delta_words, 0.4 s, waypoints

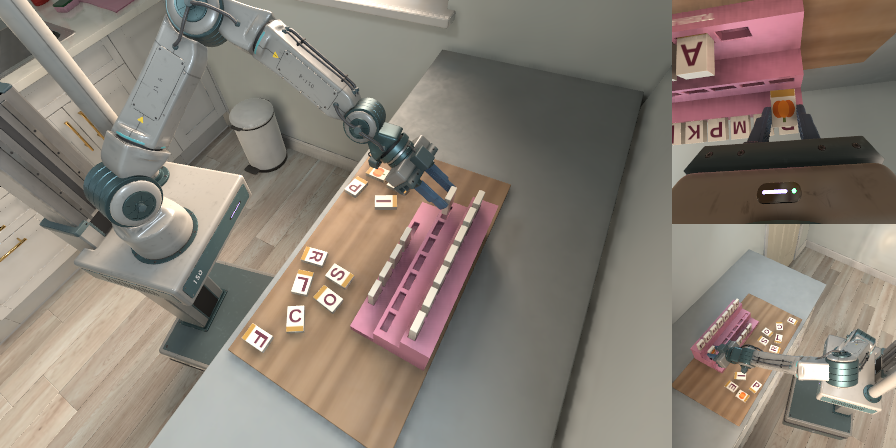R 159 590 447, 69 58 -42, 54 -3 84, 35. Base. Camera 718, -9 83 55, 99 11 0

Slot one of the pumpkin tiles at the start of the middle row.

R down 2 tipnear 1 ccw 1 close 9 B500500500
